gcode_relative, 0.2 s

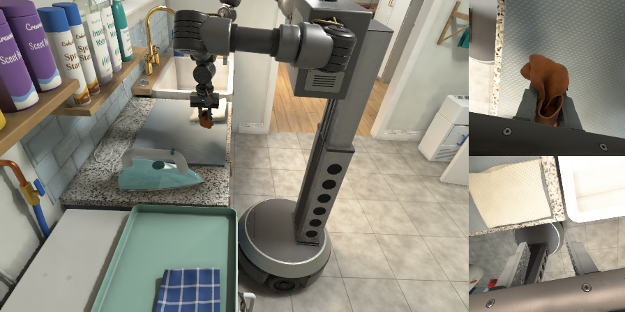R 407 -334 227, -1 17 -99, 5 -98 -17, 50. L 452 63 106, 1 -1 -100, 100 6 1, 22. Base. Camera 300 1041 681, 2 -80 -61, -100 -6 5

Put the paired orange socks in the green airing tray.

T2 G91 G1 X-4.3 Y37.9 Z37.7 A0.0 B0.0 C0.0 S20.9
